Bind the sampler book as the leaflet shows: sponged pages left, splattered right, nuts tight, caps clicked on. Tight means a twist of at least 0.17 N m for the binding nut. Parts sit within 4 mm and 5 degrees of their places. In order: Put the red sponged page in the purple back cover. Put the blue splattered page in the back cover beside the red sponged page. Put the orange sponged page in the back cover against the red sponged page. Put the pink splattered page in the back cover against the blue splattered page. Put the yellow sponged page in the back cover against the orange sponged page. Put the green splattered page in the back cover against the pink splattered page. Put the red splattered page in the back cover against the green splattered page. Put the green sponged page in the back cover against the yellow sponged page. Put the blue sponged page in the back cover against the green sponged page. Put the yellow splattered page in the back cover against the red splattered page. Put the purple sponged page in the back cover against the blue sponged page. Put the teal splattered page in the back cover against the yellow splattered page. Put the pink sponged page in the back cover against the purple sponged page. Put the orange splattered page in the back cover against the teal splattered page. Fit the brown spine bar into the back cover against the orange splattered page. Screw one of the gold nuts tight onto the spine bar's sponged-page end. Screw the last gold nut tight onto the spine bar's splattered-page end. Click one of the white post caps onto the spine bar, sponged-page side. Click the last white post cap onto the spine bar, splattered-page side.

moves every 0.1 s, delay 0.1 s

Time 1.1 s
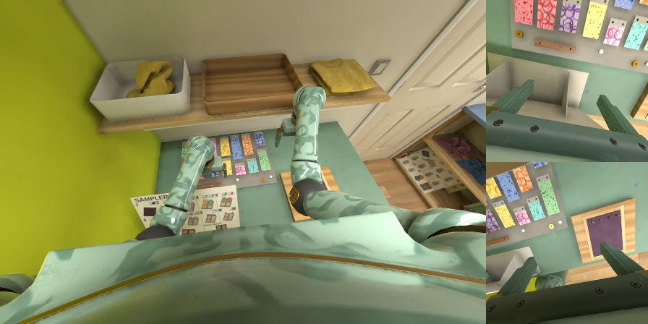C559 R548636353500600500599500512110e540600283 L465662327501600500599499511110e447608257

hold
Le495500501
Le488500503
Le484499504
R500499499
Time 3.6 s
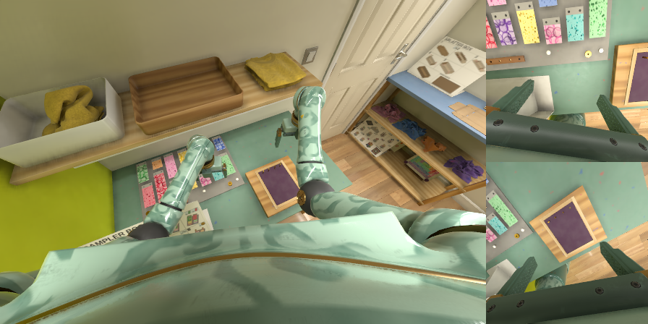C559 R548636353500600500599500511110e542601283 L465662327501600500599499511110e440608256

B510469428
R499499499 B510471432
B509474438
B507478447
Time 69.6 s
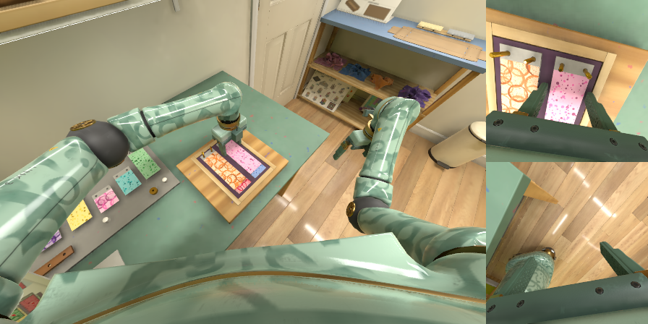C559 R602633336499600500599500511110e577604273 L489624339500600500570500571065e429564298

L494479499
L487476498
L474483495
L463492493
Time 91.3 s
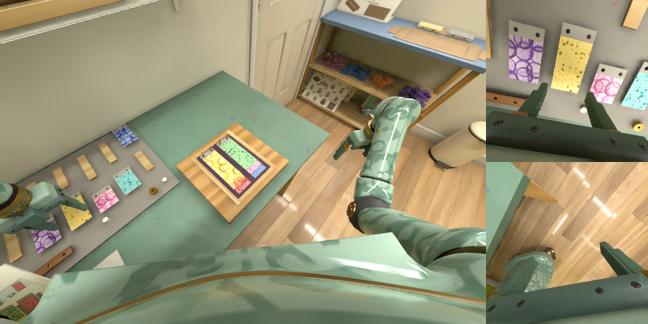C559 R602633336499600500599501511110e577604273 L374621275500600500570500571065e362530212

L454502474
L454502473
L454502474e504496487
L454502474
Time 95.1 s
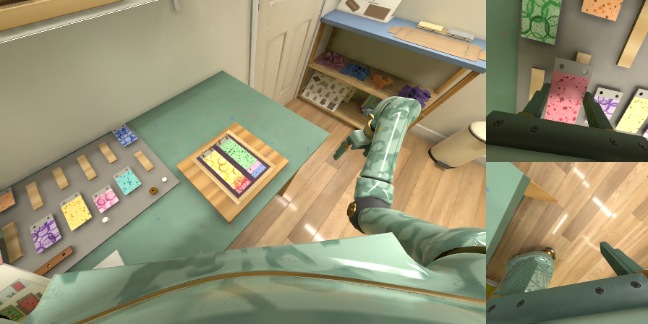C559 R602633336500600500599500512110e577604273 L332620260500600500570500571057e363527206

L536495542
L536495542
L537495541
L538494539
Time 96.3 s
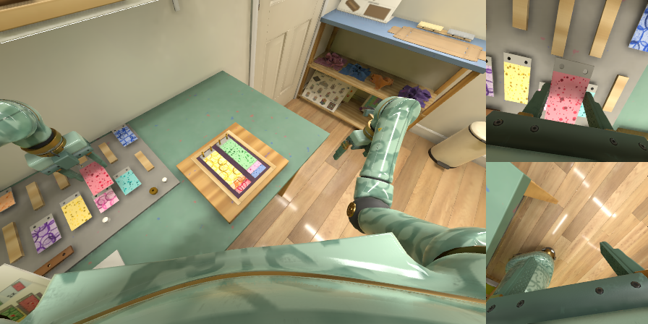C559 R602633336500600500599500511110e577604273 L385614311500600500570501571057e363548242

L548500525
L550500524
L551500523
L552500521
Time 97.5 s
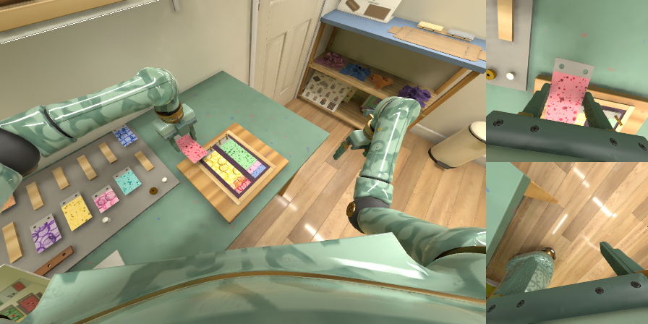C559 R602633336500600500599500511110e577604273 L453614336500600500570500571057e398557289

L555500507
L553501505
L548501504
L539501503
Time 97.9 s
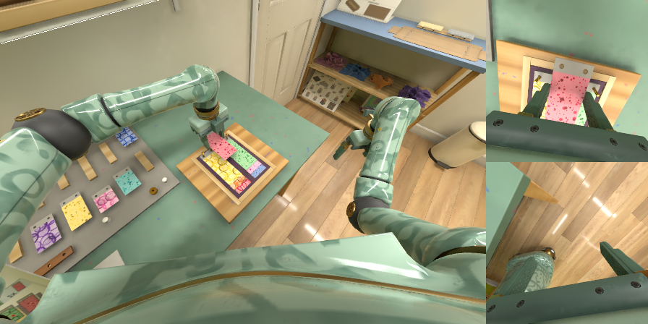C559 R602633336500600500599500511110e577604273 L477614339500600499570501571057e418557298

L527500502
L514500501
hold
L500500500
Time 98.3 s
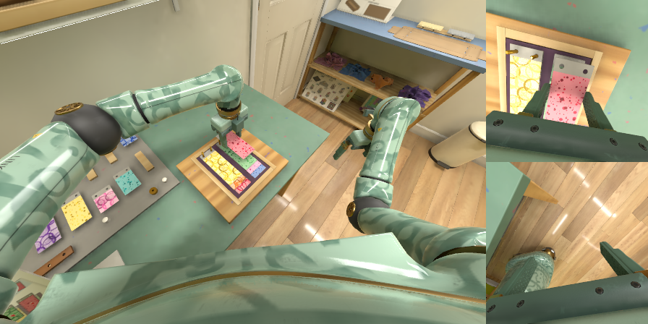C559 R602633336500600500599500511110e577604273 L490615340500600500570500571057e429556300

hold
hold
L498500498
L497500497e497504499
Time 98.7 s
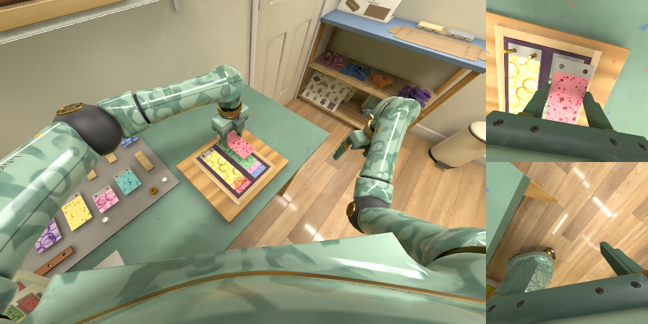C559 R602633336499600500599501511110e577604273 L490615340500600500570500571057e429557300

L497500496
L497501496
L498502497
L499503499
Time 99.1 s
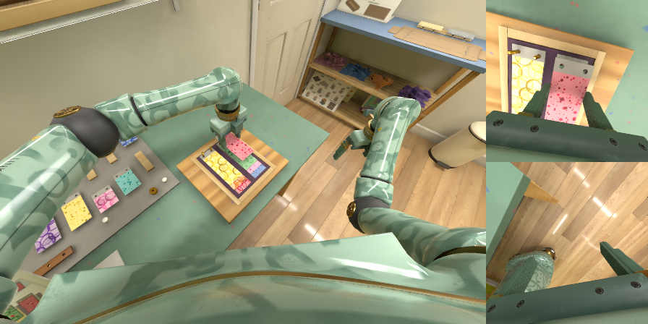C559 R602633336499600500599500512110e577604273 L489615339500600500570500571057e427558299

L500505500
L500506500
L500506499
L500507499
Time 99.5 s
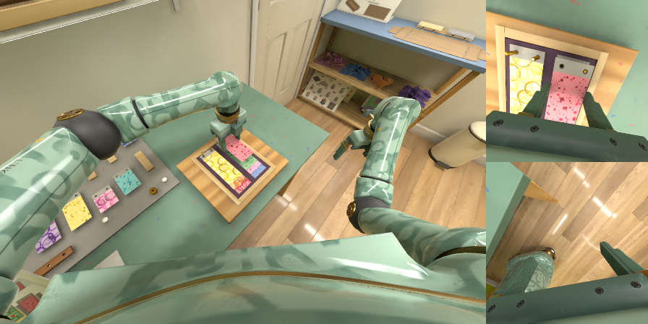C559 R602633336499600500599500511110e577604273 L489618339500600500570500571057e428559299

L500509499
L500510499
L500508500
L500504500
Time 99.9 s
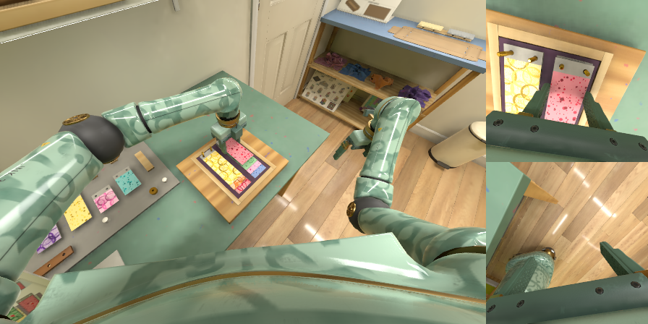C559 R602633336499600500599500511110e577604273 L489622339500600500570500571057e428561298

L500502500
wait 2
L500499499
L500499499500500500510
L500499499500501500508
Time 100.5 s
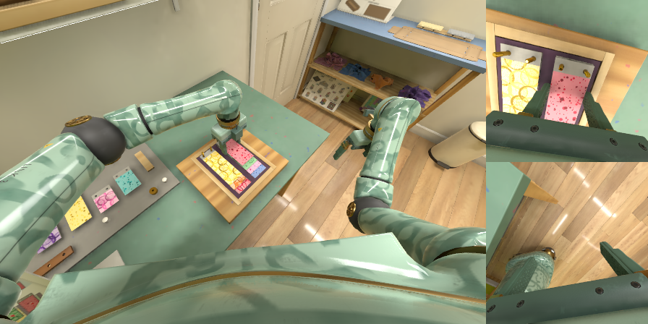C559 R602633336499600500599501511110e577604273 L489623339500600500570500571057e428562298

hold
L500499500500500500500
hold
hold
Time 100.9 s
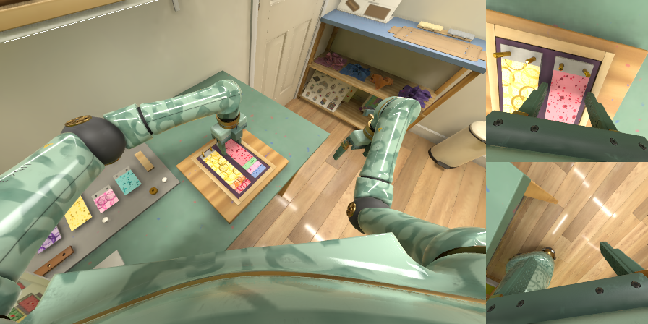C559 R602633336499600500599501511110e577604273 L489623339500600500571500571065e428562298

hold
L499494499
L498487499
L492481497
L483479494
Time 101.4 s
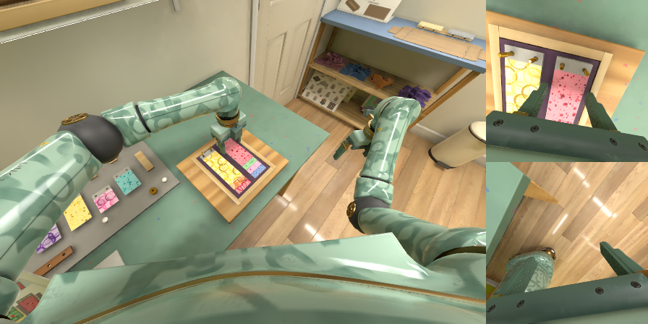C559 R602633336499600500599501511110e577604273 L488620339500600500570500571065e427560299

L469485489
L458494486500499500500
L453499483
L450501482e455502479
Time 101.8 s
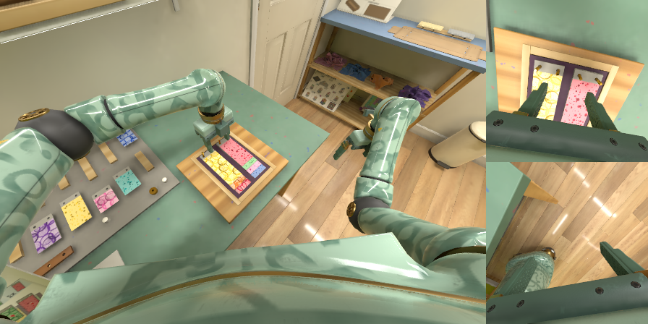C559 R602633336499600500599501511110e577604273 L479614335500600501570499571065e413557296

L449501482499499501500e457502476
L449502482
L449503482
L449503482
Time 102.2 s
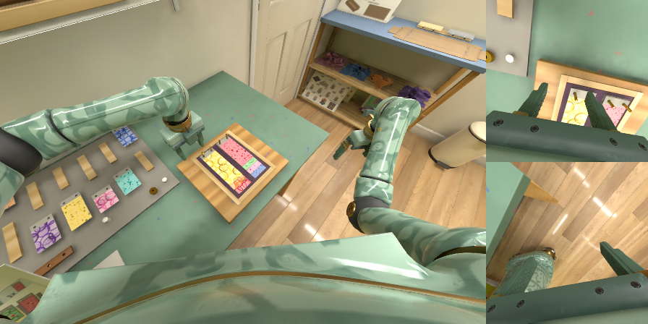C559 R602633336499600500599501511110e577604273 L454614327500600501569499572065e394557286

L449503483
L449504483499499500500
L450504482
L450504482
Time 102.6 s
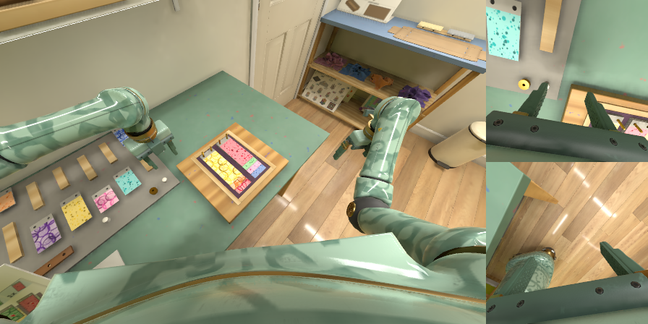C559 R602633336499600500599501511110e577604273 L432616320500600501569499572065e378556271

L450503483
L450503483
L450503483499499501500
L450502482
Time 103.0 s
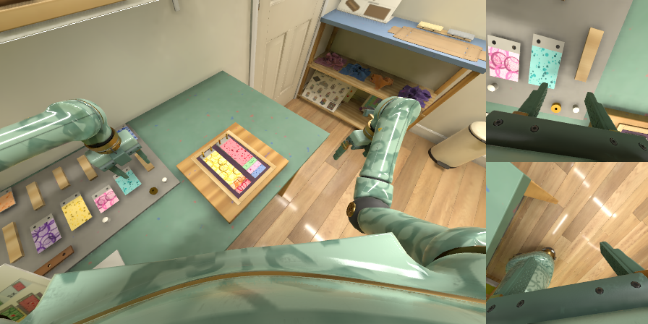C559 R602633336499600500599501511110e577604273 L410618313500600500569499573065e368552254

L451502483500499500500
L450502483
L450502483
L450501483
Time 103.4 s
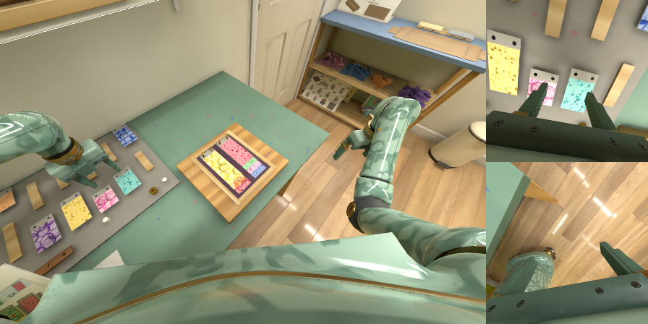C559 R602633336499600500599501511110e577604273 L388619305500600500568500574065e362547239

L450501483500499500500
L450502483
L451502483500499501500
L451501483
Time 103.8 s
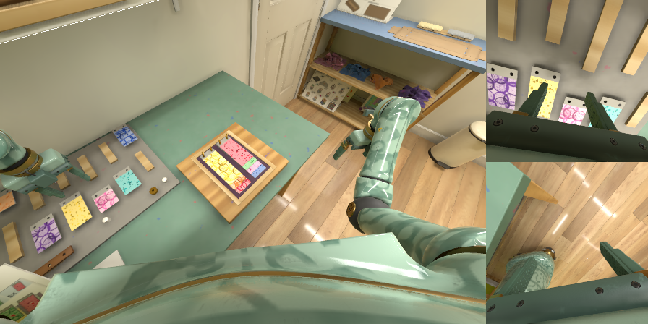C559 R602633336499600500599501511110e577604273 L366620298501600500567499574065e361542229

L450501483
L450502483
L450502483500499500500
L451501483
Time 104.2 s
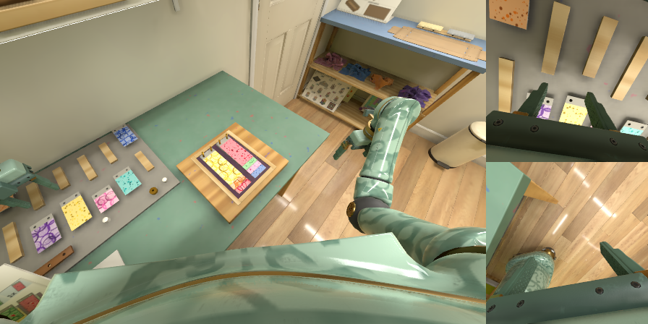C559 R602633336499600500599501511110e577604273 L344621291500600500567500575065e360540225

L451501483
L451501484
L455501485500499501500
L461502487
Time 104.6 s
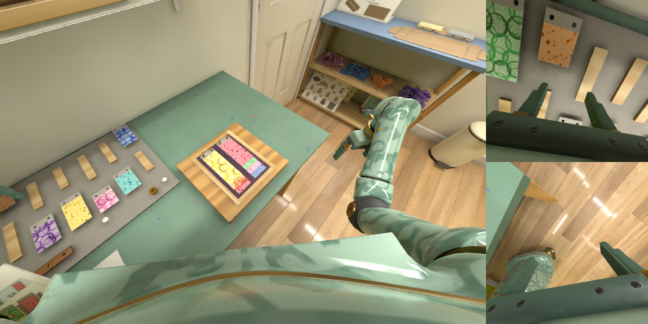C559 R602633336499600500599501511110e577604273 L322622284501600500566499575065e361542228

L472501490
L483501495
L492500498
hold
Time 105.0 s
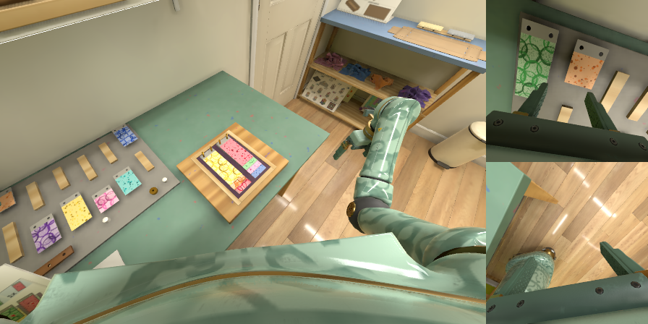C559 R602633336500600500599500511110e577604273 L309622279501600500566499576065e362547234

hold
hold
hold
B498502499
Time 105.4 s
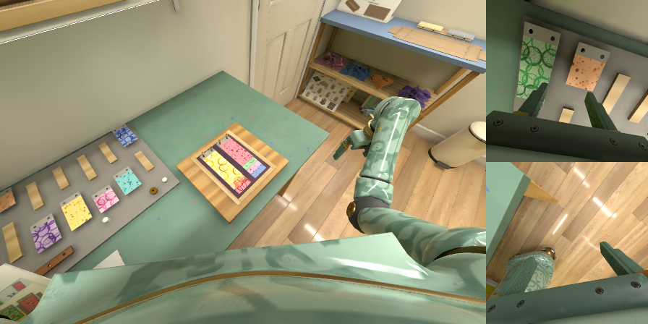C559 R602633336500600500599500511110e577604273 L308622279500600500565500576065e362547235

B494508497
B488516494
B483524491
B479529489
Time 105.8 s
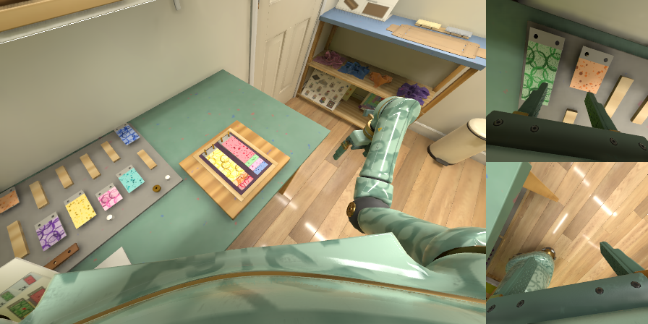C559 R602633336499600500599501512110e578604274 L308622279500600500565500576065e363547235

B478531488
B478530489
B480526490
B485521492
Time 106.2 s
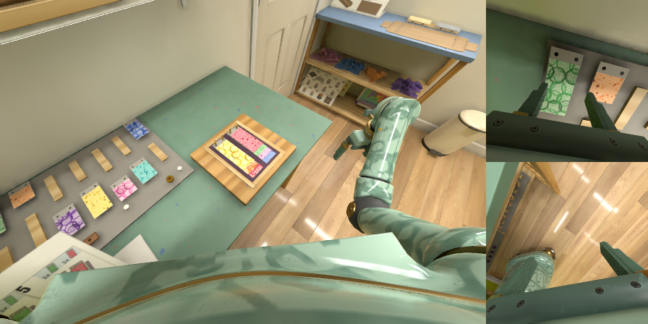C559 R602633336500600500599500511110e578604274 L308623279500600500565500576065e363547235

B491513495
B496505498
hold
hold
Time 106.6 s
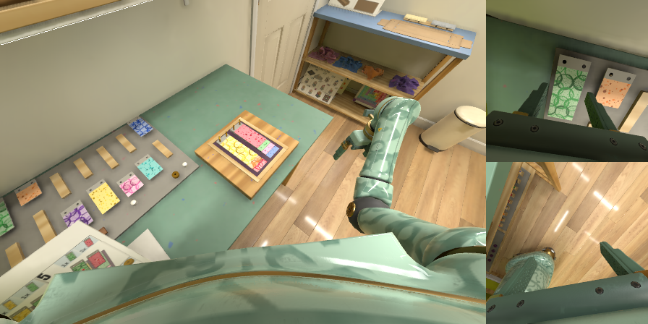C559 R602633336500600500599500511110e577604273 L308623279500600500565500576065e362547235

hold
L499504500
L500508501
L500510501
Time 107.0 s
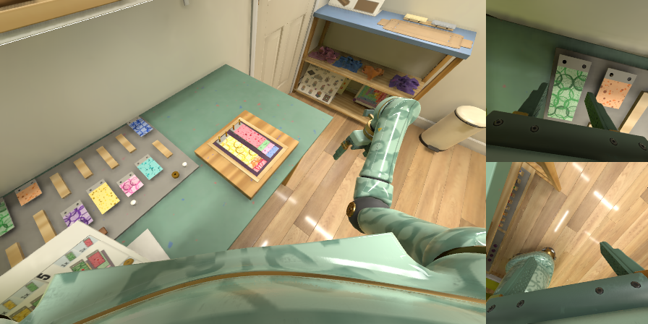C559 R602633336500600500599500511110e577604273 L308624279500600500565500576065e362547235

L500511500
L500510500
L500509501
L500508500
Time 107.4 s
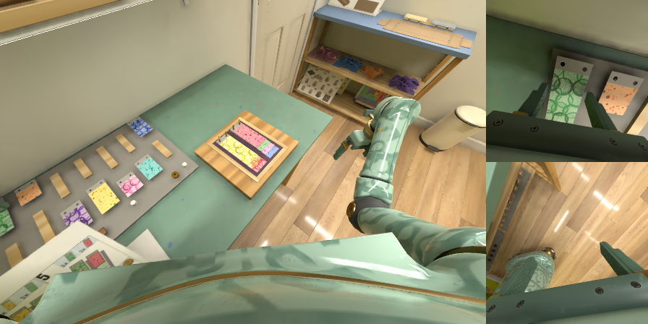C559 R602633336500600500599500511110e577604273 L308628280500600500565500576065e363550238

L500507500
hold
hold
hold
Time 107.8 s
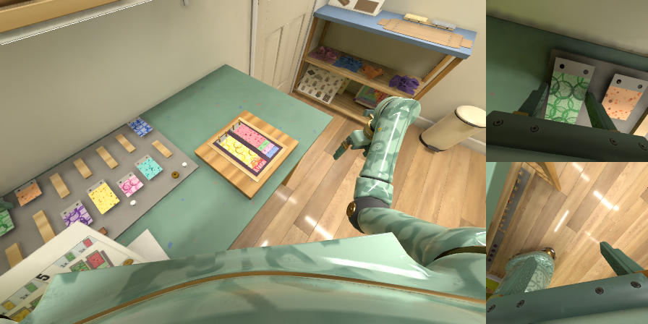C559 R602633336500600500599500511110e577604273 L308631280500600500565500576065e363552239

L500499499500500500460
L500500500500500500460
L500500500500500500460
L500500500500500500490
L500496500500500500490
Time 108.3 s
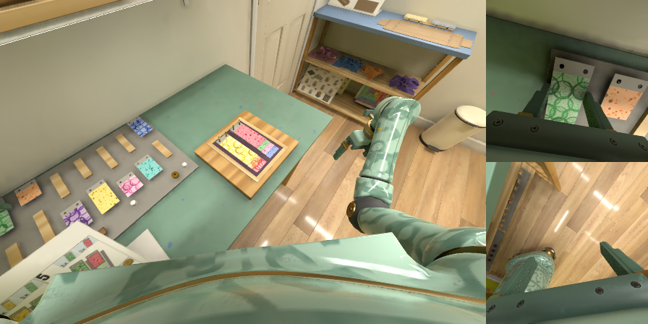C559 R602633336500600500599500511110e577604273 L308631280500600500565500576057e363552240

L500490500500500500490
L503483502
L509477506
L519478513
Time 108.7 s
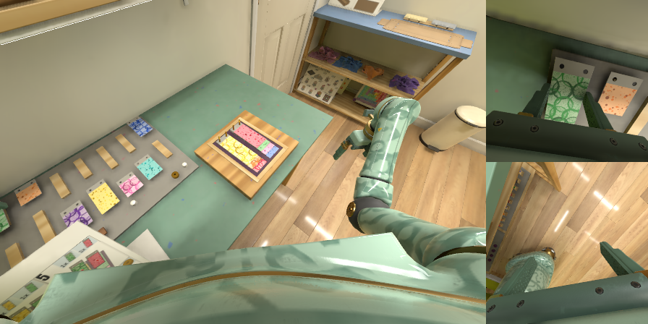C559 R602633336500600500599500511110e577604273 L308627280500600500565500576057e363550237

L530485521
L538491528
L542493530
L544493530
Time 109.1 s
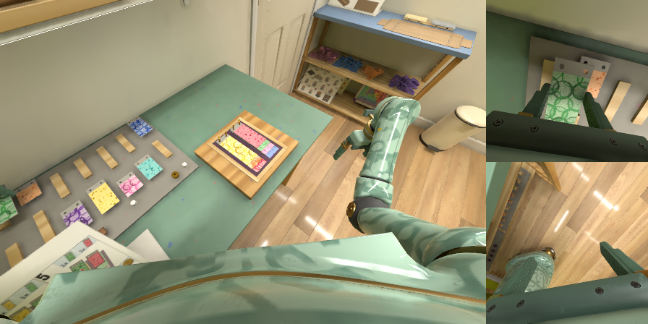C559 R602633336500600500599500511110e577604273 L318620287500600500565500576057e361544232

L544492529
L546492528500499499500
L547492527
L548493526
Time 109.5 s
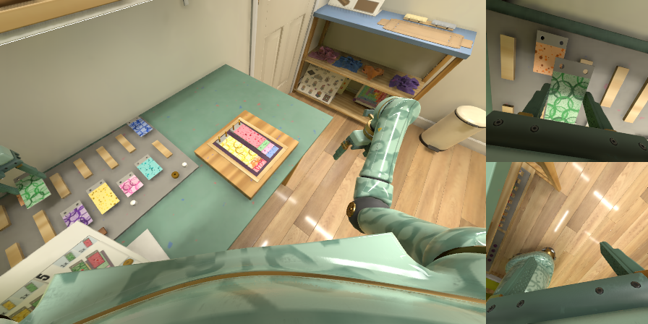C559 R602633336500600500599500511110e577604273 L339616302500600500565500576057e361544234

L547493524
L549494522
L550495520e504502518
L550496518500500500500
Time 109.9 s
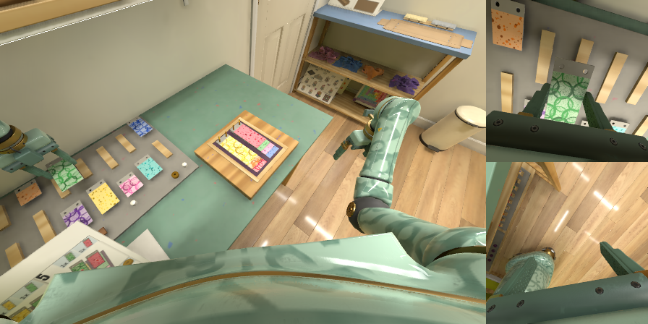C559 R602633336500600500599500511110e577604273 L358614311500600500565500576057e363547240

L551497516
L552499514
L552500512500499499500
L552500510
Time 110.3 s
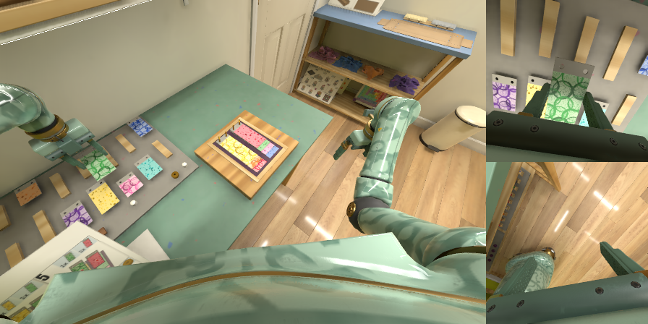C559 R602633336500600500599500511110e577604273 L383612320500600500565500576057e365549250

L553499508
L553500506
L554500504
L554499502
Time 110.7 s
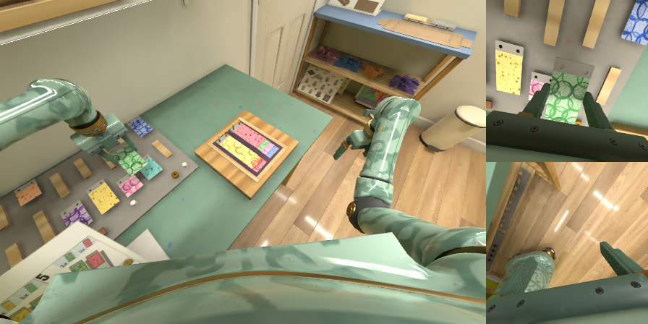C559 R602633336500600500599500511110e577604273 L407612323500600500564500577057e370552260

L554500500501499500500
L554501498
L553500497
L553501495
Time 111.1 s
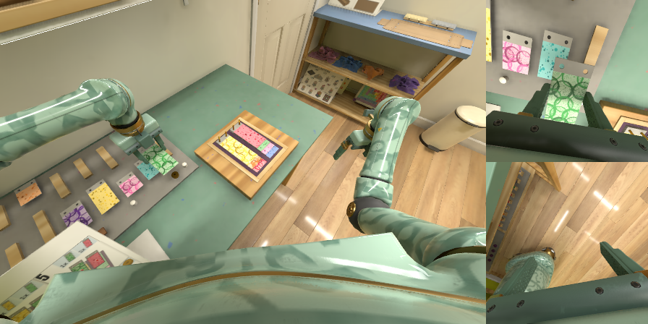C559 R602633336500600500599500511110e577604273 L430612323499600500563500578057e379554272

L553501493
L551501493500500499500
L547501493
L537501494
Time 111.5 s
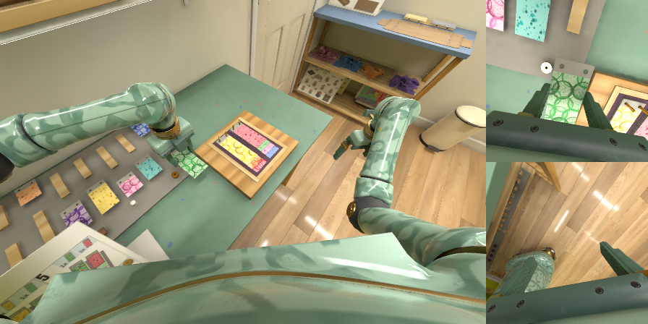C559 R602633336500600500599500511110e577604273 L454613321500600500563500578057e391555284

L524500496
L513500497
hold
hold
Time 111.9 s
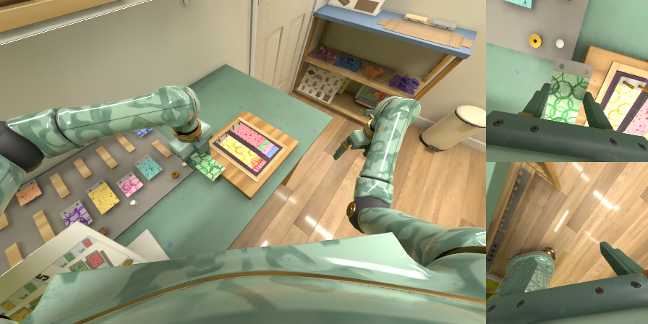C559 R602633336500600500599500511110e577604273 L465613319500600500563500578057e399556289

hold
B501499499
B505495499
B510490498
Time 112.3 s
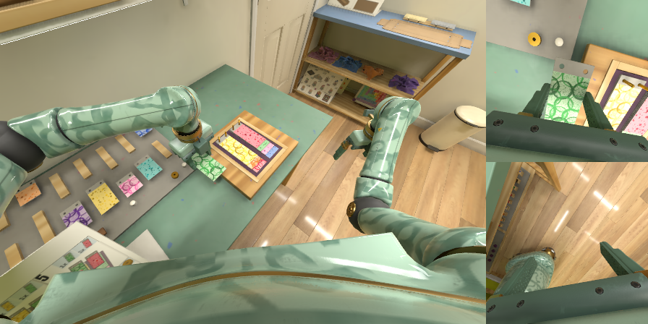C559 R602633336500600500599500511110e577604273 L466613319500600500563500578057e399556289

B515485497
B518482496
B521479495
B523477494
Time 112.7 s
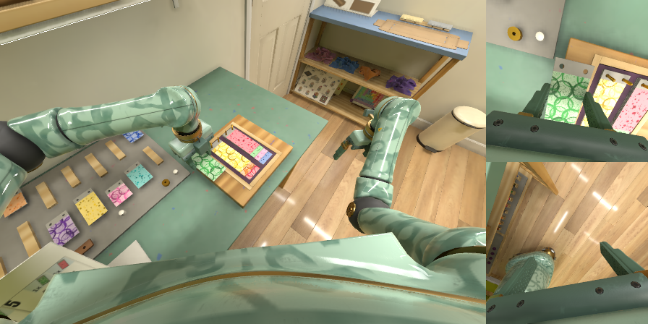C559 R602633336499600500599501511110e576604272 L465613319500600500563500578057e397556288

B524476494
B522478495
B519481496
B516484497
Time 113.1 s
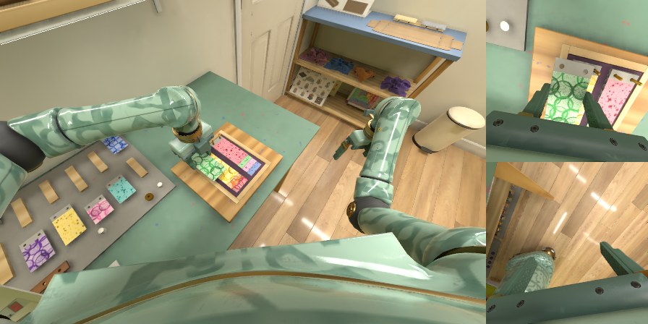C559 R602633336499600500599501511110e576604271 L465613319500600500563500578057e397556288

L500499499 B512488497
B506494498
hold
hold
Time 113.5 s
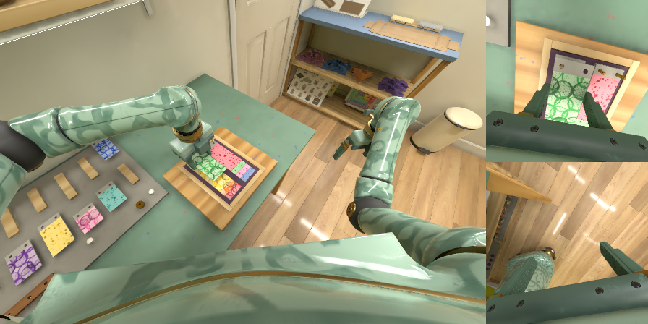C559 R602633336499600500599501512110e577604272 L465613319500600500563500578057e398556289

hold
hold
L500502499
L500505498
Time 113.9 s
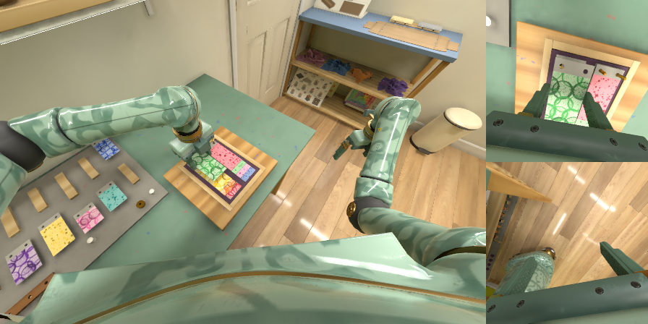C559 R602633336499600500599501511110e577604273 L465613319500600500563500578057e399556289

L500507499
L501507500
L501506500
L500507499
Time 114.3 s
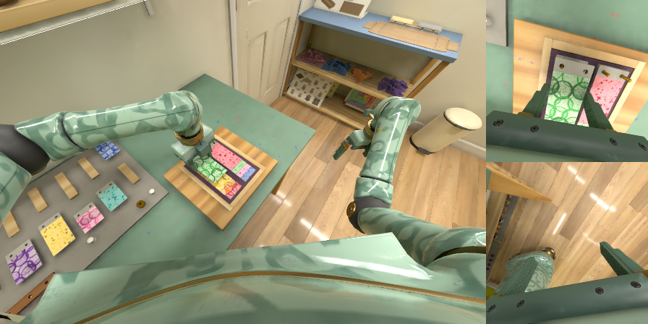C559 R602633336499600500599501511110e577604273 L466617319500600500563500578057e399557289

L499509499
L499511499
L500513499
L500512499
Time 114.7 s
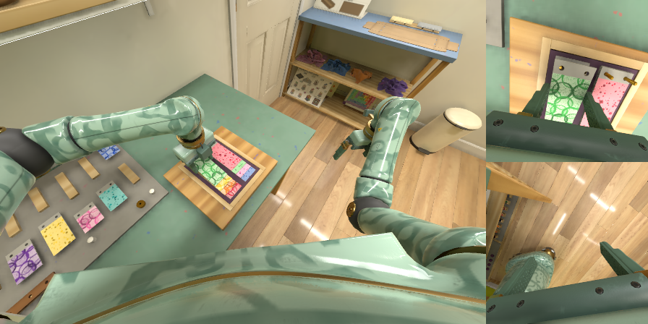C559 R602633336499600500599501511110e577604273 L466619319499600501563500578058e399559289

L500512499
L500507500500500500500
hold
hold
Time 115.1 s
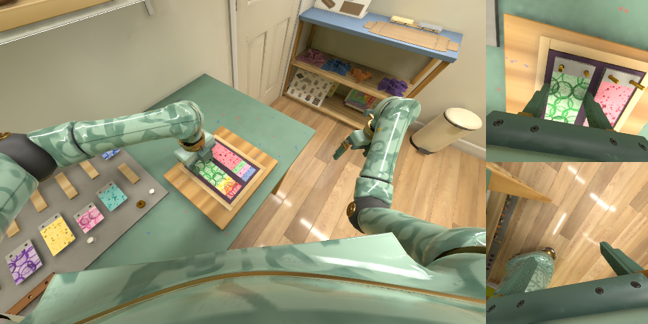C559 R602633336500600500599500511110e577604273 L466623318501600500563499578057e399562288

hold
L500500500
L500500500500500500510
L500500500500500500508
hold
